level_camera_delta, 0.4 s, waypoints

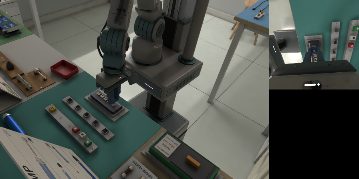R -36 549 549, -1 100 0, -68 0 -73, 17. Camera 610, 5 67 74, 100 -7 0

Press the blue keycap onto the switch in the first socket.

R499503500500500500490
